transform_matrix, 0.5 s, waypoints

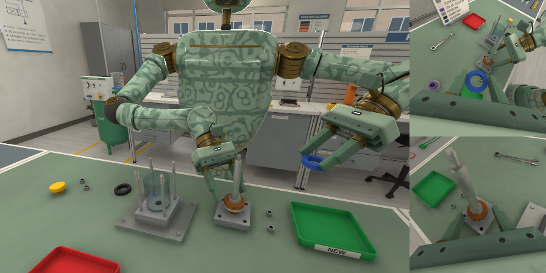R 479 89 60, 53 51 -67, 70 -71 2, 64. L 481 252 181, 30 -68 -67, -91 -41 1, 48. Base. Camera 858 111 351, -91 -21 -37, -24 97 2
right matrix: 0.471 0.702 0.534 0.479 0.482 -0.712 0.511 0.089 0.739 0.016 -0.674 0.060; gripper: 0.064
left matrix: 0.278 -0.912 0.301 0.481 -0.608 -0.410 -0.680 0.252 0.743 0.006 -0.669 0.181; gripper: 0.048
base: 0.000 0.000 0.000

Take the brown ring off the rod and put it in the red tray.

right matrix: 0.470 0.702 0.535 0.492 0.481 -0.712 0.513 0.101 0.740 0.016 -0.672 0.059
left matrix: 0.278 -0.912 0.301 0.481 -0.608 -0.410 -0.680 0.252 0.744 0.006 -0.668 0.181; gripper: 0.038
